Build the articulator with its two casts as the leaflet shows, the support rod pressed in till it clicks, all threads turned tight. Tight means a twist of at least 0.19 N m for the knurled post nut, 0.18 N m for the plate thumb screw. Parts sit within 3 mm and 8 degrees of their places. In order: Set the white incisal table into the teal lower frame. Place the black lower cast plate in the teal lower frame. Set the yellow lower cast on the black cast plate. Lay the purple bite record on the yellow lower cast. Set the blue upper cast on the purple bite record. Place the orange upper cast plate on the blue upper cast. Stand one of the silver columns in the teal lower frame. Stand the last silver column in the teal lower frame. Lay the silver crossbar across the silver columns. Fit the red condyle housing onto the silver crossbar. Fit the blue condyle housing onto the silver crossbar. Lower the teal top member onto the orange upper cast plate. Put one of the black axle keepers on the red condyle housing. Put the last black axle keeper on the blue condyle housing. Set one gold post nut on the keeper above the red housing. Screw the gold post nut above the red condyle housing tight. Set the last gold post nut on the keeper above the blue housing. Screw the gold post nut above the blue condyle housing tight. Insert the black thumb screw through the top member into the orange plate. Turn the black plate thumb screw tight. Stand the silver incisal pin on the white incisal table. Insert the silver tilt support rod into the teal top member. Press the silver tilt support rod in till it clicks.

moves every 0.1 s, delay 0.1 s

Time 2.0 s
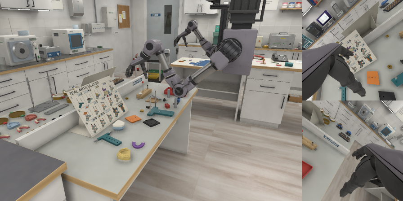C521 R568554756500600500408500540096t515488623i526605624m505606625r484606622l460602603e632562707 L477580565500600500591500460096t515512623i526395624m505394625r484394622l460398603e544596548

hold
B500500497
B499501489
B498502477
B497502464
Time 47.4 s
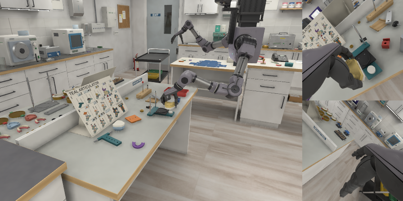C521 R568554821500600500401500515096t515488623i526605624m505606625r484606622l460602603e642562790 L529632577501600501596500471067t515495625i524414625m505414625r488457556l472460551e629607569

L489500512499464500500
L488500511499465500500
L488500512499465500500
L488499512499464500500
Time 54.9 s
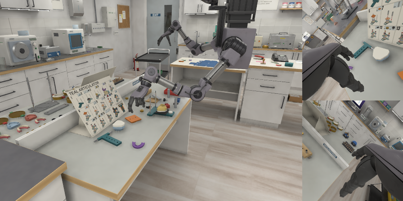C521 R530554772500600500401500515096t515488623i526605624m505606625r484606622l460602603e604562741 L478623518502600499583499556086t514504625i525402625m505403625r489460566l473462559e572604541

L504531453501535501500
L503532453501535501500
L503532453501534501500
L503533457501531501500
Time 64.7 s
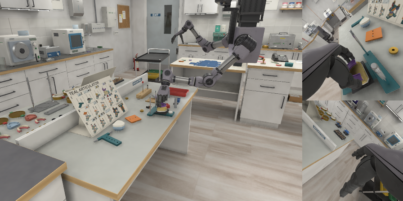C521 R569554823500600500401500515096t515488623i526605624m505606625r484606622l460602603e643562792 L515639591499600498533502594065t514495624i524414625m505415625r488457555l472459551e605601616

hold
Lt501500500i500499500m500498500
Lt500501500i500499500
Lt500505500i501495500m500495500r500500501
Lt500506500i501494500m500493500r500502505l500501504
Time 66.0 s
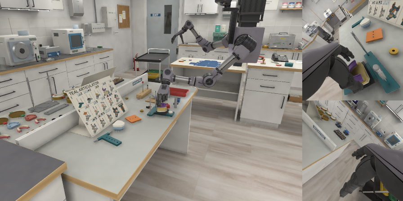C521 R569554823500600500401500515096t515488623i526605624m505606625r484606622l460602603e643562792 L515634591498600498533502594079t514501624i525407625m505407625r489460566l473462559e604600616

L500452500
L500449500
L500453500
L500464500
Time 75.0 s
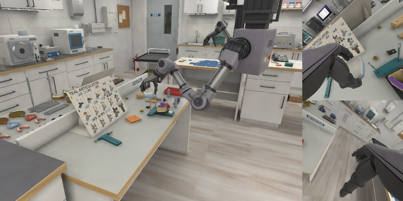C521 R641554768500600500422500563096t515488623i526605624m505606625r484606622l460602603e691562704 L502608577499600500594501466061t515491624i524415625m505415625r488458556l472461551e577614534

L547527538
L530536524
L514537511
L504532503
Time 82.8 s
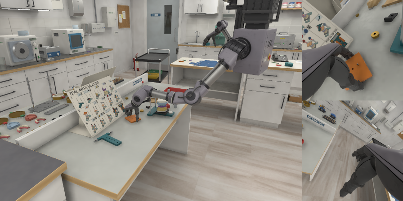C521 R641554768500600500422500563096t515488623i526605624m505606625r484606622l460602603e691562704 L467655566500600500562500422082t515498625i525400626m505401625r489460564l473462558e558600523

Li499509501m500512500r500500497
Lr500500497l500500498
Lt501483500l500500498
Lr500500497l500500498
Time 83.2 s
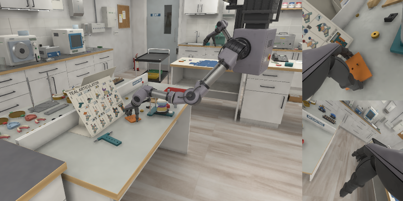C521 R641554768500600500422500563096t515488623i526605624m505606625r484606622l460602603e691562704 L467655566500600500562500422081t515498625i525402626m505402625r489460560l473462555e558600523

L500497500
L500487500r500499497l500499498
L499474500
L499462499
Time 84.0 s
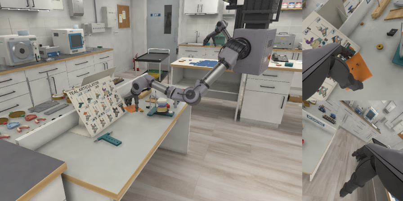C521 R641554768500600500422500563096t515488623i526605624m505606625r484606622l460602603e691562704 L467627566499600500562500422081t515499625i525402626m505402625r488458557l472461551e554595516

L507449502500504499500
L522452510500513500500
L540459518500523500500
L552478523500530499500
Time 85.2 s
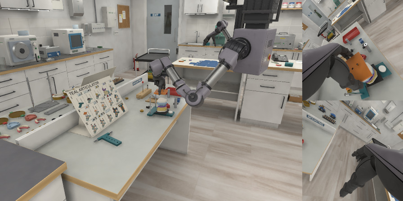C521 R641554768500600500422500563096t515488623i526605624m505606625r484606622l460602603e691562704 L517617589499600500468500405081t516498625i525402626m505402625r488457556l472460551e562603520

L504526502
L500514501
hold
L500500500
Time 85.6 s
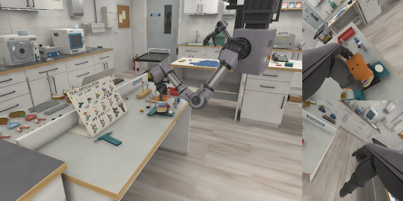C521 R641554768500600500422500563096t515488623i526605624m505606625r484606622l460602603e691562704 L518624589500600501466501406081t515499625i525402626m505402625r488457556l472460551e566606521

hold
L500500500499500500500
L500503501498500501500
L501505501498499503500
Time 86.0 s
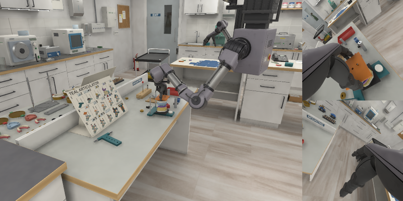C521 R641554768500600500422500563096t515488623i526605624m505606625r484606622l460602603e691562704 L518625589499600499466499406081t515499625i525402626m505402625r488457556l472460551e566606522

L501507500
L500507500499500501500
L500505500
hold
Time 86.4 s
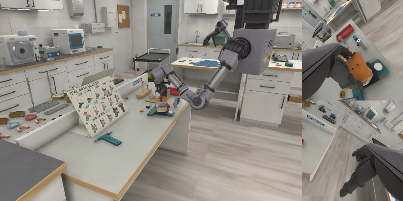C521 R641554768500600500422500563096t515488623i526605624m505606625r484606622l460602603e691562704 L518627589497600498466497406081t515499625i525402626m505402625r488457556l472460551e568608523

hold
Lm500510500
Lt500492500i500503500m500505500
Lt500501500i500499500m500500501
Lm500499500
Lm500499500
Lt500500501i500499500
Lt500501500i500498500m500498500
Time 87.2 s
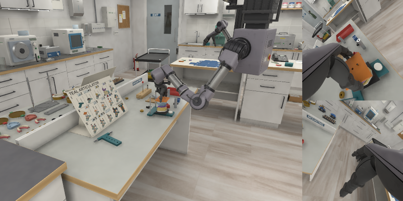C521 R641554768500600500422500563096t515488623i526605624m505606625r484606622l460602603e691562704 L518627589497600498466497406086t515501625i525400626m505401625r488457556l472460551e568608523

Lt500506500i500495499m500495500r500500501l500500501
Lt500509499m500494500r500501505l500501504
Li500497499m500496500r500503506
Lm500499500r500503507l500501504
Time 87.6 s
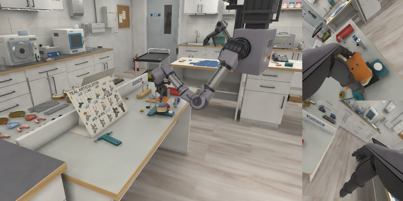C521 R641554768500600500422500563096t515488623i526605624m505606625r484606622l460602603e691562704 L518627589497600498466497406096t515509624i526396625m505395625r488459560l472461554e568608523

L500491500i500501500m500501500r500501505l500501504
L499478500r500500504l500501504
L499464500l500501503
L500455500l500501502
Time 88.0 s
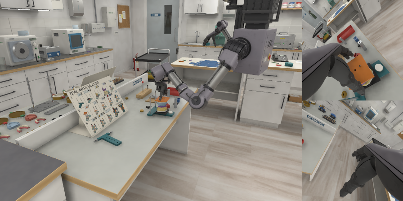C521 R641554768500600500422500563096t515488623i526605624m505606625r484606622l460602603e691562704 L518619589497600498466497406096t515510624i526397625m505396625r489460565l473462558e564605522

L498453497500494500500
L494456493501483499500
L490467488501473499500
L488483486501467499500
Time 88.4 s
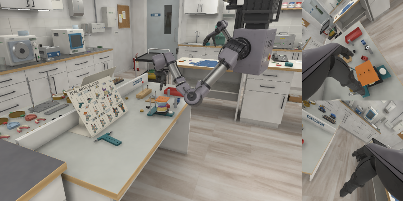C521 R641554768500600500422500563096t515488623i526605624m505606625r484606622l460602603e691562704 L516601586498600498487498401096t515510624i526397625m505396625r489460566l473463559e557597514

L488495485502464499500
L488500485502463499500
L487501485501464500500
L487501486501464500500
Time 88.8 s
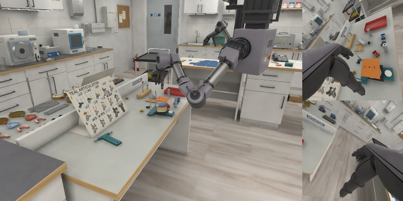C521 R641554768500600500422500563096t515488623i526605624m505606625r484606622l460602603e691562704 L510600580499600499544500410096t515510624i526397625m505396625r489460566l473463559e560594502

L490507488501471500500
L494516491501480500500
L497516495500490500500
L499509498
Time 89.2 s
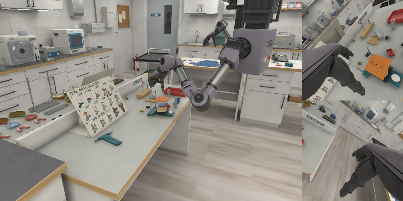C521 R641554768500600500422500563096t515488623i526605624m505606625r484606622l460602603e691562704 L508605576500600500566500425096t515510624i526397625m505396625r489460566l473463559e565599502

hold
L500500500500500500500
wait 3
Rr501490501l500498501
Rr504458494l505476507
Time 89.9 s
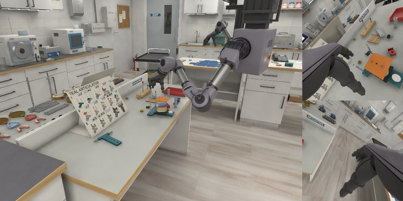C521 R641554768500600500422500563096t515488623i526605624m505606625r484606622l460602603e691562704 L508605576500600500566500425096t515510624i526397625m505396625r489460566l473463559e566599502

Rr505436467l511447495
Rr504447447l512439467
Rr501476456l508460453
Rr500496477l502488464
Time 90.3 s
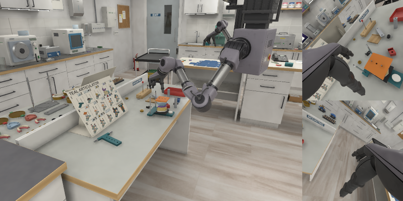C521 R641554768500600500422500563096t515488623i526605624m505606625r489539575l473537577e691562704 L508605576500600500566500425096t515510624i526397625m505396625r489460566l473463559e566599502

Rr500499493l499501484
Rr500500495l500501494
B500500503
B499501512
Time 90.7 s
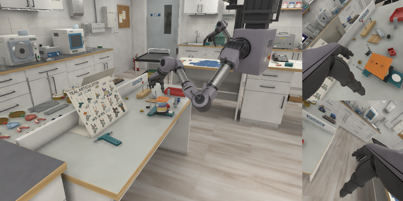C521 R641554768500600500422500562096t515488623i526605624m505606625r489540567l473538560e690562704 L508605576500600500566500425096t515510624i526397625m505396625r489460566l473463559e566599502

Rl500500499 B497502524
B495504536
B494505546
B492507556
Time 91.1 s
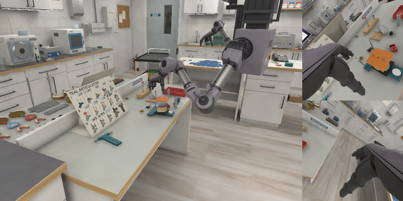C521 R627554765500600500417500556096t515488623i526605624m505606625r489540566l473538560e678562705 L508605563500600500571500430096t515510624i526397625m505396625r489460566l473463559e574599491

B491507564
B490508571
B490508577
B490509578
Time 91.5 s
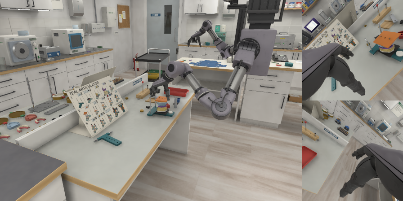C521 R591554751500600500408500539096t515488623i526605624m505606625r489540566l473538559e652562702 L514605530500600501584501445096t515510624i526397625m505396625r489460566l473463559e593599471

B489509580
B489509579
B489508577
B490508574
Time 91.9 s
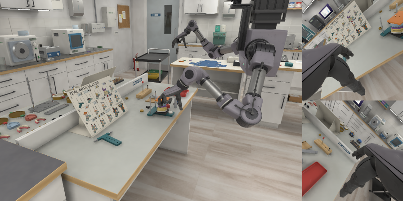C521 R554554725500600500401500517096t515488623i526605624m505606625r489540566l473538559e624562692 L529605493500600501594501466096t515510624i526397625m505396625r489460566l473463559e620599454

B491507569
B492506560
B493505550
B495505541
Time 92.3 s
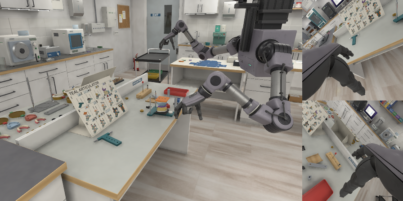C521 R527554698500600500400500498096t515488623i526605624m505606625r489540566l473538559e604562680 L548605466499600500599501484096t515510624i526397625m505396625r489460566l473463559e643599445

B496504529
B498502518
hold
hold
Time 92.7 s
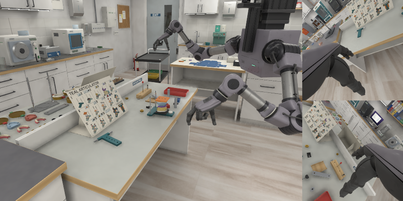C521 R518554686500600500400500490096t515488623i526605624m505606625r489540566l473538559e598562675 L557605456499600500600501492096t515510624i526397625m505396625r489460566l473463559e651599443

hold
hold
hold
R504510491500496500500t500501500i500499500m500499500
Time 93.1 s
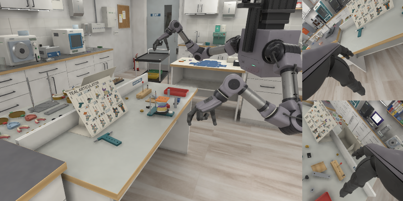C521 R518554686500600500400500490096t515488623i526605624m505606625r489540566l473538559e598562675 L557605456500600500600500492096t515510624i526397625m505396625r489460566l473463559e651599443

R508521480500491500500t500504501i500496501m500496500
R513533468500486500500t500507501i499493501m500492500
R516543458499481501500t500509501i499491501m500490500
R522557444499475500500t500510501i499490500m500489500
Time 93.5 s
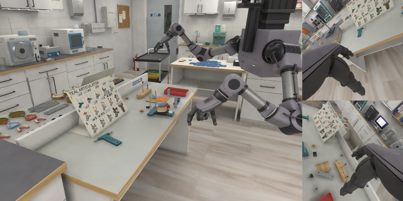C521 R522564677500600501403500476092t515493624i525600626m505601625r489540566l473538559e612566683 L557605456500600500600500492096t515510624i526397625m505396625r489460566l473463559e651599443

R527568433499470500500t500511500i499490500m500489500
R529575425498467500500t500511500i499490500m500489500
R532581421498464500500t500511500i499489500m500489500
R530577424498466501500t500511500i499489500m500489500
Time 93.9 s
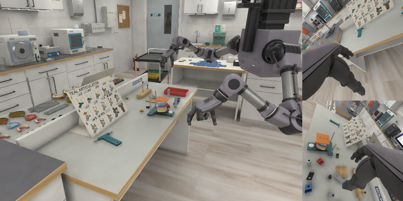C521 R534592649500600500422500438066t515506624i524587626m505587625r489540566l473538559e625577682 L557605456500600500600500492096t515510624i526397625m505396625r489460566l473463559e651599443

R528572430499469501500t500511500i499490500m500489500
R522562443499475500500t500510500i500496500m500495500
R516552459499481500500t500503500i500495500m500495500
R509544476500489500500t500502500
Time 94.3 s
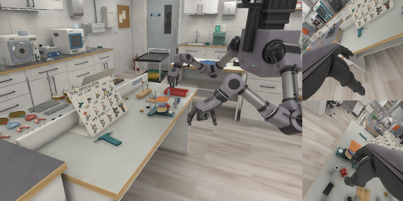C521 R544621623499600498454498411043t515518625i523577626m505576625r489540566l473538559e628604658 L557605456500600500600500492096t515510624i526397625m505396625r489460566l473463559e650599443

R504533491500496500500t500502499i500496499r500500499
R501518498t501514497i499492498m500493498r500500497l500500498
Rt499500500i500499500m500499500r500501500l500500501
Rt500498501i500502501r500500501l500500501
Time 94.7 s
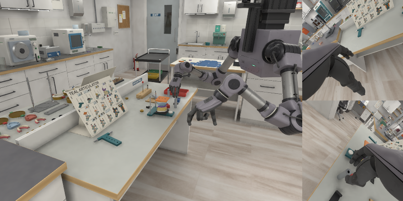C521 R546633618499600498460498408030t516525623i523570624m505571624r489540565l473538559e630609652 L557605456500600500600500492096t515510624i526397625m505396625r489460566l473463559e651599443

Rm500503501l500500501
Ri500502500
hold
R499500501
hold
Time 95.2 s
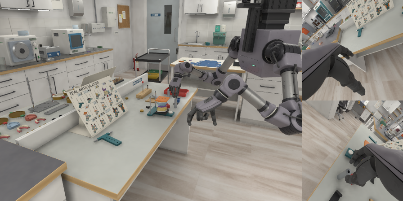C521 R546632618499600498460498409038t515520625i523573625m505573625r489540566l473538560e630608652 L557605456500600500600500492096t515510624i526397625m505396625r489460566l473463559e651599443

hold
R500499500
hold
hold
R500508500
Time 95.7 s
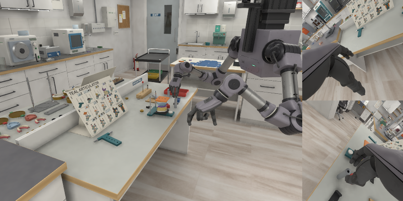C521 R546632619499600498459498409038t515520625i523573625m505573625r489540566l473538560e630608652 L557605456500600500600500492096t515510624i526397625m505396625r489460566l473463559e651599443

R500515499
R501517499
R500513499
R500507500
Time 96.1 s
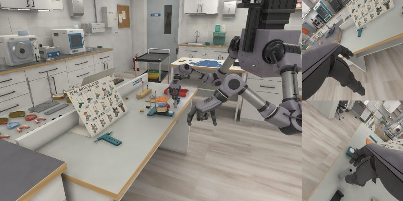C521 R546638618499600498459498409038t515520625i523573625m505573625r489540566l473538560e631610649 L557605456500600500600500492096t515510624i526397625m505396625r489460566l473463559e651599443

R500503500
hold
hold
Rt500503500i500498500m500498500
Rt500507500i500495500m500495500
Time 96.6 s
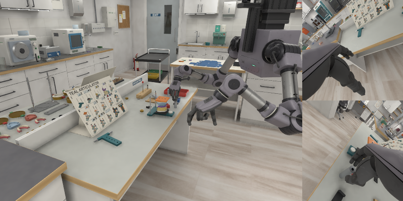C521 R546639618499600498459498409037t515521625i523573625m505573625r489540566l473538560e631610649 L557605456500600500600500492096t515510624i526397625m505396625r489460566l473463559e651599443

Rt500510500i499492500m500492500
Rt500511500i499490500m500490500
Rt500510500i499489500m500489500
Rt500504500i500495500m500495500
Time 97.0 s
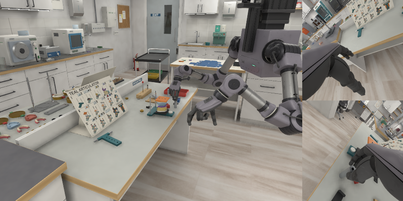C521 R546639618499600498459498409016t515531625i522562626m505562626r489540566l473538560e631610649 L557605456500600500600500492096t515510624i526397625m505396625r489460566l473463559e651599443

Rt500502499i500499499m500499499
Rt501509497i500498499m500499498r500500499l500500499
Rt501514495i500495498m500496497r500500497l500500497
Rt501516495i499493498m500493497
